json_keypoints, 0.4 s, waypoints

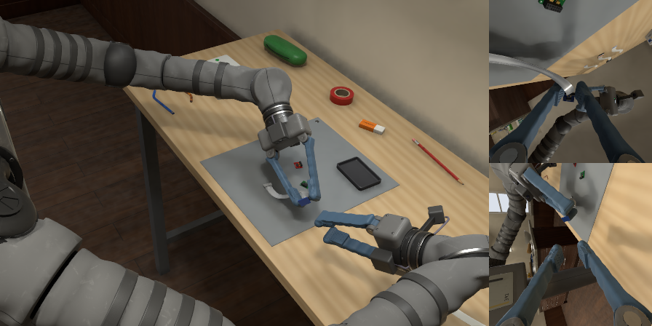R 554 -216 97, -29 86 -41, 35 -31 -89, 26. L 579 -106 64, -13 -88 -46, 71 -41 58, 17. Camera 110 -704 799, 36 66 -66, 89 -46 3
{"right": {"points": [588.6, -319.3, 146.3, 546.1, -208.5, 117.2, 562.2, -222.6, 76.4]}, "left": {"points": [595.5, -0.6, 119.2, 592.5, -113.7, 75.1, 566.5, -98.7, 53.8]}}

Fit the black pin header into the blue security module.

{"right": {"points": [590.7, -321.8, 147.8, 547.9, -211.2, 118.5, 563.9, -225.3, 77.8]}, "left": {"points": [633.2, 19.5, 137.6, 617.6, -87.9, 84.4, 609.9, -71.9, 62.1]}}
